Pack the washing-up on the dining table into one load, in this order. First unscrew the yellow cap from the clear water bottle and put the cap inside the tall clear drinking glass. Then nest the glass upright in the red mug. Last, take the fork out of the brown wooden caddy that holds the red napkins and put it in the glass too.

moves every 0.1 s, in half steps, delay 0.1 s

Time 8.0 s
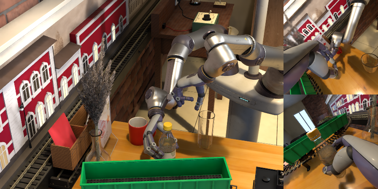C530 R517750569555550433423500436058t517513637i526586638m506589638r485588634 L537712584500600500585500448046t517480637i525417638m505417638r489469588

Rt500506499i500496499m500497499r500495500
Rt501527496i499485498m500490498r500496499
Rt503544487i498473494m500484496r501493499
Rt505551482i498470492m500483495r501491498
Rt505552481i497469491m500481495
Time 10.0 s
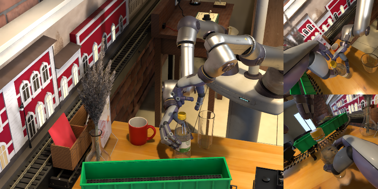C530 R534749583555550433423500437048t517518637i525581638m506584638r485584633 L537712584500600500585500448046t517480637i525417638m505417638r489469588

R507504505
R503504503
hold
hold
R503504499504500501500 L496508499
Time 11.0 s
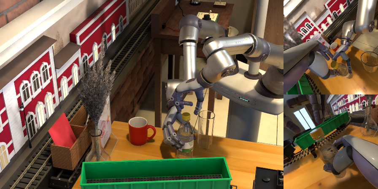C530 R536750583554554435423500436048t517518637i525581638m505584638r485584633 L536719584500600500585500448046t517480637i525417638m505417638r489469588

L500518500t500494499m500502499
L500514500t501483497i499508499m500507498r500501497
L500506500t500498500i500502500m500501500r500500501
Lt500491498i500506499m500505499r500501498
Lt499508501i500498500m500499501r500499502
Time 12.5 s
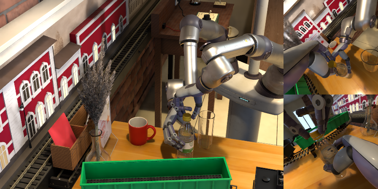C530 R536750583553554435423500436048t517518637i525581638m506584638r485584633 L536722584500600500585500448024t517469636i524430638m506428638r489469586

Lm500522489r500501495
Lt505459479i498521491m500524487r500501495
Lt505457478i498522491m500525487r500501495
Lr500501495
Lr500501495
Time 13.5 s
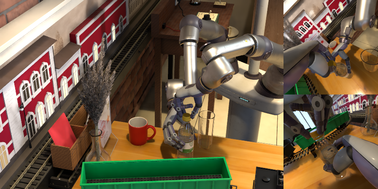C530 R536750583554554436423500436048t517518637i525581638m506584638r485584633 L536722584500600500585500447021t518467636i524431637m505428637r489472571

L501496498
hold
hold
hold
Lt501477492i499511496m500514494
Lt500501500i500499500m500501500
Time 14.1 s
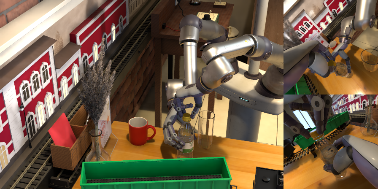C530 R536750583554554436423500436048t517518637i525581638m505584638r485584633 L536722583500600500585500447021t518467636i524431637m505428637r489472571

Lm500499500
Lt500501500i500499500m500498500
Lt500501500i500499500
Lt500502500i500498500m500498500
Lt500507500i501494500m500494499r500500507
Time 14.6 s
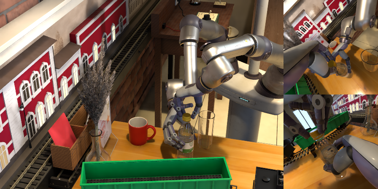C530 R536750583554554436423500436048t517518637i525581638m506584638r485584633 L536722583500600500585500448028t517470636i524427637m506424638r489472571

Li501492500m500494499r500499510
R500500500500500500500 Lt499504501m500497500r500498510
Li500499500m500501500r500498510
hold
Lr500499505
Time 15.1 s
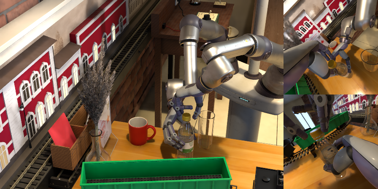C530 R536750583554555436423500436048t517518637i525581638m505584638r485584633 L536722583500600500585500448039t517476637i525420637m506420638r489470584

L498500499
L497500497
Lt500494500i500504501m500504501r500500501
hold
Li500504500m500505500
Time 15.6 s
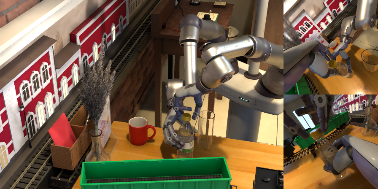C530 R536750583554555436423500436048t517518637i525581638m505584638r485584633 L536722583500600500585500448034t517473637i525423638m505423638r489469588

Lt500495500i499506500m500506500
Lt500495500i499507500m500506500
Lt500499500i500501500m500501500
Lt502480494i499509497m500509496r500501498
Lt504462484i499518493m500518491r500502495
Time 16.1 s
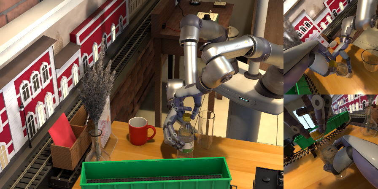C530 R536750583554555436423500436048t517518637i525581638m505584638r485584633 L536722583500600500585500448025t517469637i524427638m505427638r489470588

Lt506451474i498526489m500525486
Li498526489r500501495
Lt505453474i498528488m500526486r500501495
Li498528489r500501495
Lr500501495
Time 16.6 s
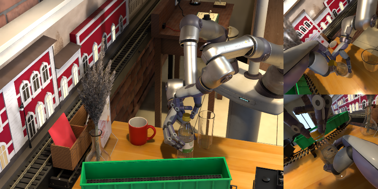C530 R536750583554555436423500436048t517518637i525581638m505584638r485584633 L536722583500600500585500448022t518466637i524428638m506428638r489472581

Lr500501495
Lr500501495
Lr500500495
hold
hold
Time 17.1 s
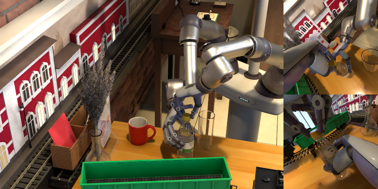C530 R536750583554555436423500436048t517518637i525581638m506584638r485584633 L536722583500600500585500448022t518466636i524428638m505428638r489473572

L498500499500488500500r500499498
L498500499500476500500
L500500500500472500500
L500498500500472500500
L500498500498472499500
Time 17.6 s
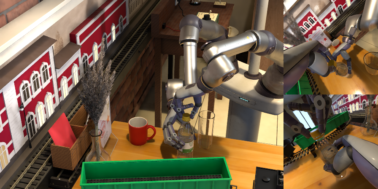C530 R536750583554554436423500436048t517519637i525581638m505585638r485584633 L536722583500600501593500462022t514467636i524429638m506428638r489472571

L500498500497472501500
L500498500499472502500
L499498497500472500500t513452475i498524490m500528486
L498498499500472500500
L498498499499472502500t517452474
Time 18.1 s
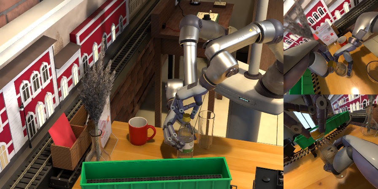C530 R536750583554555436424501435048t517519637i525582638m505585638r485584633 L536722583501600501599500490021t507466635i524432637m505427638r489472571

L499498497499472502500
L499498497498470499500t520452474m500529484
L499498497498470499500
L501498498500470500500t524452474i498521491
Rt502549481m500483495r500493499 L501500498500470500500
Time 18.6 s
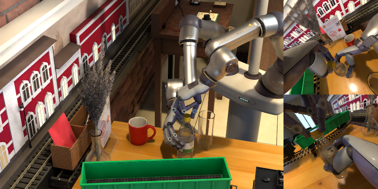C530 R536750582555555437424501435048t517519636i525582638m506585638r485584633 L536722584500600500599500515019t504466635i524435637m505426638r489472571

L499498497500470500500t526451473i498519492m500530484
L499498497500468500500
L500498496498468499500
L499498497498468499500t528450472
L499500497500466500500
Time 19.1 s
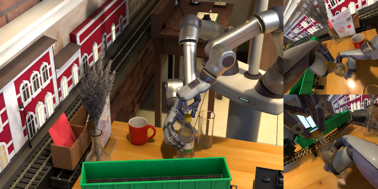C530 R537750582555555437424501435048t516518637i525580638m505584638r485585633 L535722584500600500591500541000t521449631i523440635m506437635r489472571

Ri498473492m500485496r499493500 L503502497501460498500t502469481i499518492m500520490
L503500499501450498500t498477486i498524490m500512495
Rt507552481i499476492r499493500 L503498499500446500500i498525489
Ri499476492m500487496r499492499 L504500500498462499500t501476485i498527488m500511494
Rt509552480i499476492r499492499 Lt502475484i498528488m500512493
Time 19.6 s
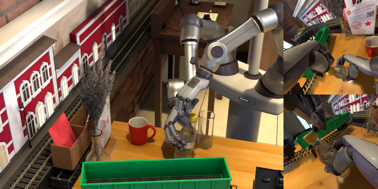C530 R537749583553555436423499436048t512516636i525578637m505583637r485585634 L535722584499600500569500572000t521441628i524434637m505446632r489472571

R491504501501502496500i499476492r499492499 L505502498m500513493
Rt510553481i499477493r499492499 Lt502476483r500500499
Ri499477493r499492499 Lt501481487i498525490m500509495r500501497
R500498500500500500500i499477493r499492499 L500500500500500500500t500487492i498521493m500506497
Ri499477493r499492499 Lt499494495i499517495m500503499r500501497
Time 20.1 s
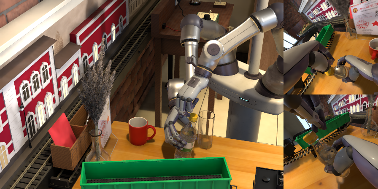C530 R537749583553555435423498436048t513516636i525578637m506583637r485585634 L534721583499600500569501573000t520441629i524434638m506448633r489473569

Rt511553480r499492499 Lt498500498i499513497m500499501r500501497
Ri499476492r499492499 Lt497506501i499508499m500495503r500501497
Ri499476492r499492499 Lt496512503i500502500m500493504
Rt511553480r499492499 L503500499t496511503i500500501m500494503r500499503
Rr499492499 L503494499t497508502i500499500m500496502r500498506
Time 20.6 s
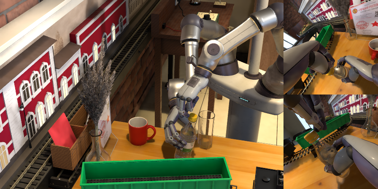C530 R537750583552556436423497436048t514517636i525579638m505583637r485585634 L534721584499600500569501573000t517454632i523438639m505442636r489474566

Rr499492499 L500486500t499504502m500497501r500498506
Ri498474492r499492499 L500478500t500509502i501493500m500492501r500499508
Ri498474492r499492499 L503476499500506500500t500518503i502483501m500484501r500499510
Rr499493499 L505480498501528498500t500522502i502480500m500480500r500498510
Rr499493499 L508486497501548496500r500498510
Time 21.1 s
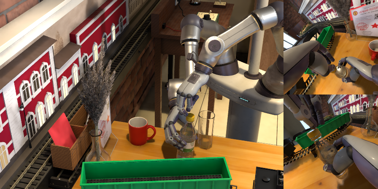C530 R537750583553555436423498436048t518517637i525580638m505583637r485584634 L535716583500600500575500566032t516472636i525423640m505425639r489471580

Rr499493499 L507488498501558498500r500498509
Rr499493499 L504492500498560499500i500498499r500499506
Rr499492499 L503496499500560500500i500500499
Rt505552480r499492499 L503496499501566498500t501499501i500501499
Rr499492499 L502496501500576500500
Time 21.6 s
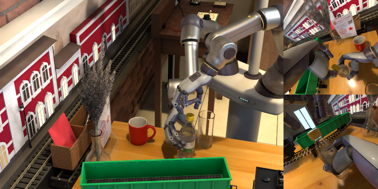C530 R537749583553555435423498436048t518517637i525580638m506583637r485583634 L536714583501600500598499522048t516481636i525417638m505417638r489470588

Rr499492498 L501498503502576501500
Rr499492498 L502500501502554501500
Rr499492498 L502502501501530498500
Rr499492499 L502502501501518498500
Rr499492499 L501502498501516498500
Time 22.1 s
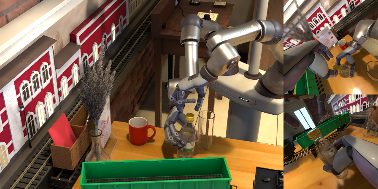C530 R537749583553555435423498436048t518517637i525580638m506583637r485583634 L536713583500600500596500471046t517479637i525417638m505417638r489470588

Rr499492499 L501500498501516498500
Rr499492498 L500502500500516500500
Ri498473492r499492498 L500502500500516500500
Rt504551481i498473492r499492498 L500500500501516498500
Ri498473492r499492498 L498500499503516499500
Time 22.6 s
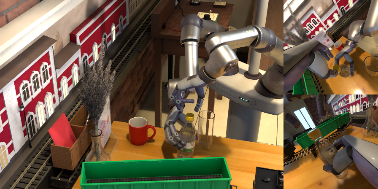C530 R537749583553555435423498436048t518517637i525580638m505583637r485583634 L536713583501600500590499456046t517479637i525418638m505417638r489470588

Ri498473492m500487497r499492499 L498500499502516501500
Ri499474492r499492499 L503504503500514500500
Ri499474492r499492499 L507504505
Rt505551480m500486496r499491498
Ri499473492r499491498
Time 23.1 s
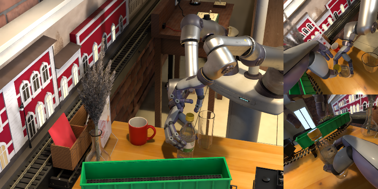C530 R537749583553555436423498436048t517517636i525580638m505583638r485584634 L537714583500600500585500448046t517479637i525418638m505417638r489470588

Ri499473492r499491498 L499500502
Ri499473492r499492498
Ri499474492r499492498
Ri499474492r499492498
Ri499473492r499492498
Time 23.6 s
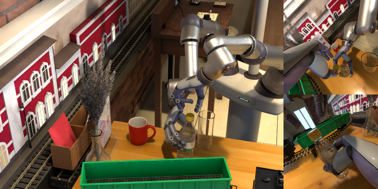C530 R537749583553555435423498436048t517518636i525580638m505583638r485584634 L537714583500600500585500448046t517479637i525418638m506417638r489470588

Ri499473492r499492498
R495500502499500497500i499473492r499492499
R492500505497500492500i499473492r499492499
R491504507495500492500i499474492r499492499
R492504505495500492500i499474492r499492498
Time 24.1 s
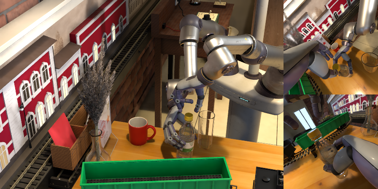C530 R536750583555551434423500436048t517518636i525580638m506583638r485584634 L537714583500600500585500448046t517479637i525418638m506417638r489470588

R494506504497500492500i499473492r499491498
R497508501i499473492r499492498
Ri499474492r499492498
Rt504551481i499474492r499492499
Ri499473492r499492499
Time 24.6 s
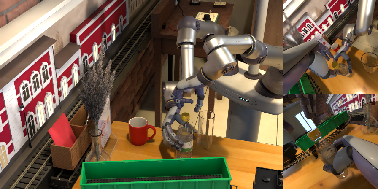C530 R535750583557548433423501436047t518518636i525580638m505583638r485584634 L537714583500600500585500448046t517479637i525418638m505417638r489470588

Ri499473492r499492499
Ri499473492r499492498
Ri499474492r499492498 L496506500
Ri499474492r499492498 L489512500
Ri499474492r499492499 L487520499
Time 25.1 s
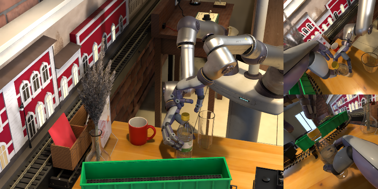C530 R535750583556548433423501436047t518518636i525580638m506583638r485584634 L536715583500600500585500448046t517479637i525418638m506417638r489470588

Ri499474492r499492499 L489526500
Ri499474492r499492499 L496528500
Ri499474492r499492498 L498524499t500498500i500502500m500502500
Ri499474492r499492498 L500518500t500497500
Rt503551481i499474492r499492498 L500512500t501484497i499508499m500508498r500501497
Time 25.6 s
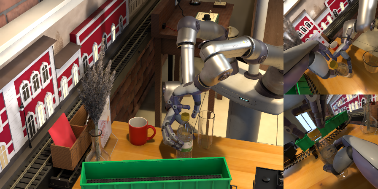C530 R535750583556548433423501436048t518518636i525580638m505583638r485584634 L534721583501600500585500448044t517479637i525418638m506418638r489470588

Ri499474492r499492499 L501506498t500498500i500501500m500501500r500499500
Ri499474492r499492499 Li500501500m500501500r500500501
Ri499474492r499492499 Lt499506501
Ri499474492r499492498 Lt499500500i500501500m500501500
Ri499474492r499492498 Lt500495500i500505500m500504500
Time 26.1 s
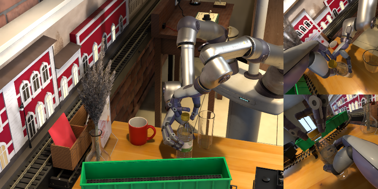C530 R535750583557548433423501436048t517518636i525580638m505583638r485584634 L534722583500600500585500448038t517476637i525421638m506421637r489470589

Ri499474492r499492498
Ri499474492r499492499 Lt500495500i500505500m500504500
Ri499474492r499492499 Lt500496500i500505500m500504500
Ri499474492r499492499 Lt500501500i500501500m500504500
Ri499474492r499492498 Lt500501500m500504501
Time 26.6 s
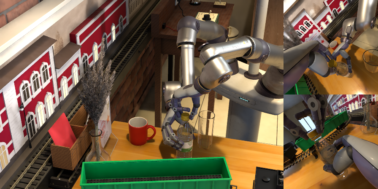C530 R535750583557548433423501436048t517518636i525580638m506583638r485584634 L534722583500600500585500448027t517471637i524427638m505428638r489470589

Ri499474492r499492498 Li500499500m500501501
Rt502551481i499474492r499492498 Lt501482496i499509498m500506498r500500498
Ri499474492r499492499 Lt503466488i499518495m500514493r500502495
Ri499474492r499492499 Li499518494
Ri499474492r498492499 Lt504464485i498520493m500516491r500501495
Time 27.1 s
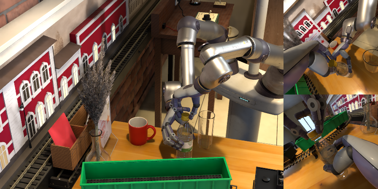C530 R535750583557548433423501436047t517518636i525580638m506583638r485584634 L534723583500600500585500448023t517468637i524428638m506430638r489471585

Ri499474492r499492498 Li498521493m500517492r500501495
Ri499474492r499492498 Lt503463484m500517491r500501495
Ri499474492r499492498 Lt503463483i498521492r500501495
Ri499474492r498492499 Lt503462483i498522492m500518491r500501495
Ri499474492r498492499 Lt504461482r500501495
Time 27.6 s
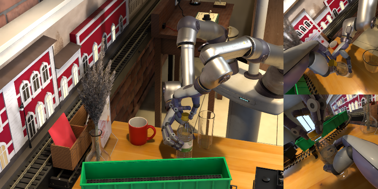C530 R535750583557548433423501436047t517518636i525580638m505583638r485584634 L534723583500600500585500448022t517467637i524428638m506430637r489472578

Ri499474492r498492499 Li498523491m500519490r500501495
Ri499474492r498492498 Lt504460481i498524491r500500496
Ri499474492r498492498 Lt504459480m500520490r500499497
Ri499474492r498492498 Lt504458479i498525490r500499497
Ri499474492r498492499 Lt504457479m500521489
Ri499474492r498492499 Lt504457478i498526490
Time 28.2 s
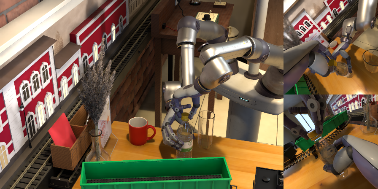C530 R535750583557548433423501436047t517518636i525580638m505583638r485584634 L534723583500600500585500448022t517467636i524428638m505430637r489472570

Ri499474492r498492499 Lt504456477
Ri499474492r498492498 Lt504455476i498527489m500522488
Ri499474492r498492498 Lt502471489i499517495m500514494
Ri499474492r498492498 Lt500495499i500503499m500502499
Ri499474492r498492499 Lt500501500i500499500m500499500
Ri499474492r498492499 Lt500501500i500498500m500499500
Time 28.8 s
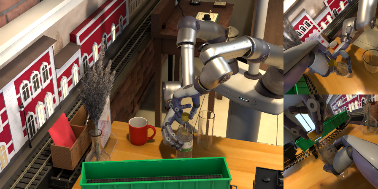C530 R535750583557548433423501436047t517518636i525580638m505583638r485584634 L534722583500600500585500448026t517470637i524426638m506428638r489472570

Ri499474492r498492499 Lt500501500i500498500m500498500
Ri499474492r498492499 Lt500501500i500498500m500498500
Ri499474492r498492498 Lt500507500i501494500m500493500r500500506
Ri499474492r498492498 Li500496500r500499510
Ri499474492r498492498 Lt499504500i500499500m500497500r500498512
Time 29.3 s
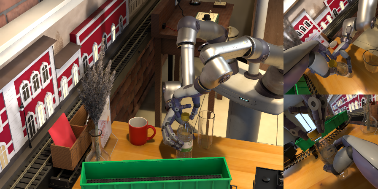C530 R535750583557548433423501436047t517518636i525580638m506583638r485584634 L534722583500600500585500448037t517475637i525421638m505422638r489472575

Rt502551481i499474492r498492499 Lr500498510
Ri499474492r498492499 Lt499499500r500498508
Ri499474492r498492499 L499502502t500499500
Ri499474492r498492499 Lt500494500i499506500m500504500r500499504
Ri499474492r498492498 L499500502m500505500
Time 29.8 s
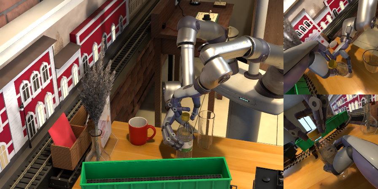C530 R535750584557548433423501436047t517518636i525580638m505583638r485584634 L534723584500600500585500448035t517474637i525423638m506423638r489470587

Ri499474492r498492498 Lt500495500i499507500m500505500r500500501
Ri499474492r498492498 Lt500500499i499507500m500505500
Ri499474492r498492499 Li500502499m500505500
Ri499474492r498492499 Lm500505500
Ri499474492r498492499 Lt500500501m500505500
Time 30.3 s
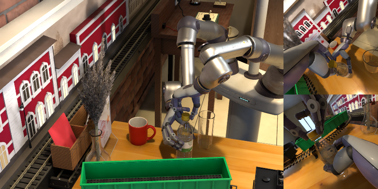C530 R535750583557548433423501436048t517518636i525580638m505583638r485584634 L534723584500600500585500448027t516473636i524429638m505430638r489469588

Ri499474492r498492499 Lt501485497i499511497m500506497r500500498
Ri499474492r498492498 Lt503468490i498520495m500514493r500502495
Ri499474492r498492498 Lt504463485i498521493m500516491
Ri499474492r498492498 Lr500501495
Ri499474492r498492499 Lt503463485i498523491m500518491r500501495
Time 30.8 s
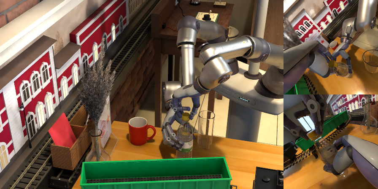C530 R535750583557548433423501436047t517518636i525580638m505583638r485584633 L534723584500600500585500448022t517470636i524431638m505432637r489471582

Ri499474492r498493499 Lt503462485r500501495
Ri499474492r498493499 Lt503462484i498524491r500501495
Ri499474492r498492499 Lt504460483m500519491r500501495
Ri499474492r498492499 Lt504459482i498525490m500519490r500501495
Ri499474492r498492499 Lr500500495
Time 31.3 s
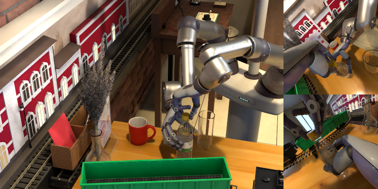C530 R535750583557548433423501436047t517518636i525580638m506583638r485584634 L534723584500600500586500448022t517470637i524431638m505432637r489473575

Ri499474492r498492498 Lt504458481i498526489m500520489r500500496
Ri499474492r498492498 Lt504457480r500499497
Ri499474492r498492498 L500500500500496500500t504456480i498527489m500521489r500500498
Ri499474492r498492499 L500500500500486500500t504455478i498528488
Ri499474492r498493499 L500500500498476499500t505454478m500522488
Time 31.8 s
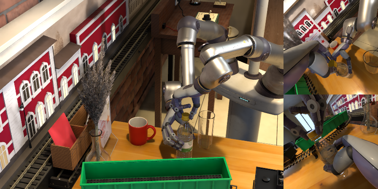C530 R535750583557548433423501436047t517518636i525580638m505583638r485584634 L534723584500600501589500455022t516470636i524432638m506432637r489472571

Ri499474492r498492499 L500500500498472499500t506453477
Ri499474492r498492499 L501498498500474500500t507451475i498529487m500524487
Ri499474492r498492499 L499498497500474500500t509451475
Ri499474492r498492498 L499500497498472499500
Ri499474492r498492498 L501500498498472499500
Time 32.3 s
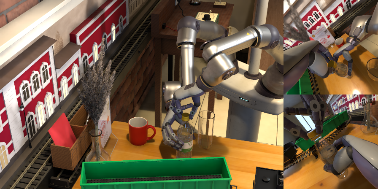C530 R535750583557548433423501436047t517518636i525581638m505584638r485585634 L534723584500600500598500478021t509470636i524434638m505432638r489472570

Ri499473492r498492498 L501498498500472500500t514451475i498527488m500525486
Ri499473492r498492499 L499498497500470500500
Ri499473492r498492499 L499498497498470499500t518451475i498525488
Ri499473492r498492499 L499498497498472499500
Ri499473492r498492498 L500498496498472499500t522451475m500526485
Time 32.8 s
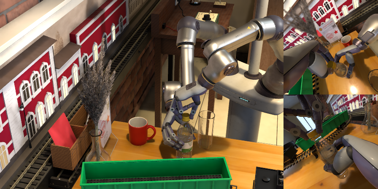C530 R535750583557548434424501435048t516518636i525581638m506584638r485585634 L534723584500600501600500504020t504470635i524436637m505431638r489472570

Ri499473492r498492498 L500498496498470499500
Ri499473492r498492498 L501498496498468499500t525450474i498523489
R498508506i499473492r498492499 L501498496498468499500t527450474
Ri499473492r498492499 L500498494499470497500
Ri499473492r498492499 L500498494499470497500t531450474m500527485
